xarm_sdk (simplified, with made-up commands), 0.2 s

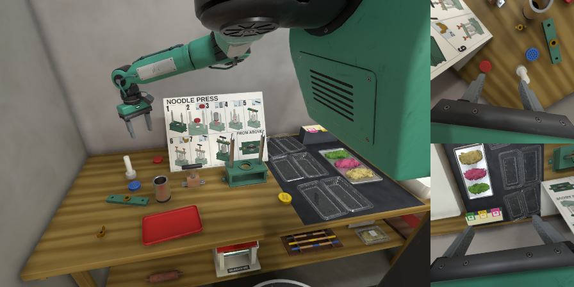R 584 -256 1125, 0 0 -100, 0 100 0, 110. L 588 490 960, 0 -5 -100, -61 79 -4, 64. Base. Camera -182 326 1346, 84 -14 -52, -17 -99 -2
right.set_servo_cartesian([584.0, -255.6, 1125.3, 179.9, -0.1, -180.0])
right.set_gripper_position(850)
left.set_servo_cartesian([587.9, 489.9, 959.7, -177.6, -1.8, -142.3])
left.set_gripper_position(494)
base.move(0.0, 0.0, 0.0)

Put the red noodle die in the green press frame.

right.set_servo_cartesian([584.5, -258.4, 1124.8, 180.0, -0.1, -180.0])
left.set_servo_cartesian([626.2, 483.4, 915.0, -177.3, -2.0, -138.8])
base.move(0.0, -0.2, 0.0)
